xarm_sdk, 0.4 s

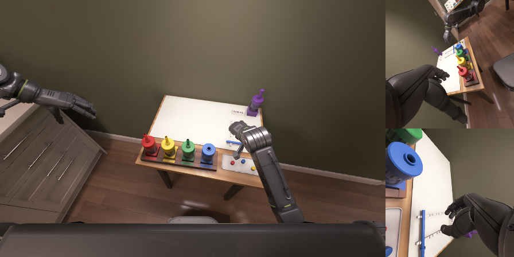R 474 -197 1003, 23 -37 -90, 85 52 1, 22, tips 12 22 104, 20 57 105, 5 56 105, -8 33 56, -18 33 50. L 437 391 1167, 0 1 -100, -26 97 0, 81, tips 13 10 103, 18 -89 104, 3 -90 105, -11 -90 102, -24 -88 86. Base. Head 0 55. Camera 125 2 1558, 57 0 -82, 0 -100 0
right.set_servo_cartesian([473.8, -196.9, 1003.4, 179.5, 26.0, 121.2])
right.set_gripper_position(231)
right.move_thumb(12.2, 21.9, 104.2)
right.move_index(19.6, 56.8, 105.3)
right.move_middle(5.2, 56.1, 104.8)
right.move_ring(-7.9, 33.5, 55.8)
right.move_little(-17.8, 33.1, 50.4)
left.set_servo_cartesian([436.9, 391.3, 1167.4, 179.8, 0.3, -164.9])
left.set_gripper_position(850)
left.move_thumb(12.7, 10.4, 103.3)
left.move_index(17.7, -89.1, 104.2)
left.move_middle(3.4, -89.6, 105.2)
left.move_ring(-10.5, -90.1, 102.1)
left.move_little(-23.7, -87.9, 85.7)
base.move(0.0, 0.0, 0.0)
head.move(0.0, 55.0)

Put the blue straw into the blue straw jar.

right.set_servo_cartesian([493.1, -307.5, 947.0, 179.8, 5.8, 92.9])
right.set_gripper_position(227)
right.move_thumb(12.4, 22.2, 104.2)
right.move_index(18.9, 56.9, 105.1)
right.move_middle(5.2, 56.2, 104.7)
right.move_ring(-8.0, 33.5, 55.9)
right.move_little(-17.4, 33.2, 50.1)
left.set_servo_cartesian([437.0, 391.1, 1167.5, 179.8, 0.2, -164.9])
base.move(0.1, 0.1, 0.0)
